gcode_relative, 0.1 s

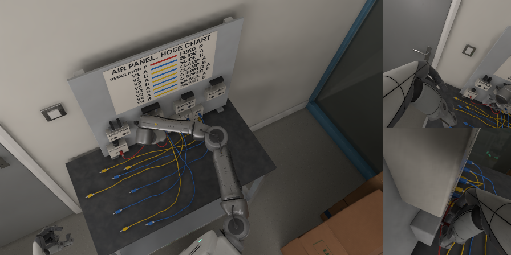R 724 -281 78, 35 10 -93, -22 -96 -19, 0, tips 18 39 122, 19 62 123, 7 47 77, -11 44 68. L 462 277 447, 15 -79 -59, -97 -24 8, 13, tips 16 -30 122, 18 -72 123, 7 -47 80, -11 -43 71. Base. Camera 10 137 1598, 36 -35 -87, -66 -75 2

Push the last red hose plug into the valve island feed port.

T1 G91 G1 X0.9 Y-0.8 Z-0.6
T1 M100 (thumb) 0.0 1.1 -0.5
T1 M100 (index) 0.3 -2.2 -0.9
T1 M100 (ring) 0.0 1.0 -0.9
T2 G91 G1 X0.0 Y0.0 Z0.0 A0.0 B0.0 C0.0 S12.5
